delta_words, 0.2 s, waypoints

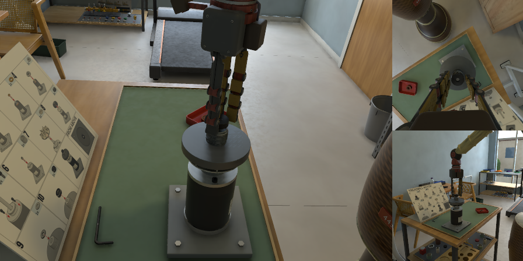R 57 299 472, 0 100 0, -44 0 -90, 42. Base. Camera 568, 4 57 82, 100 -6 0

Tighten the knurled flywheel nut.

R away 1 ccw 21 close 40 B500500500
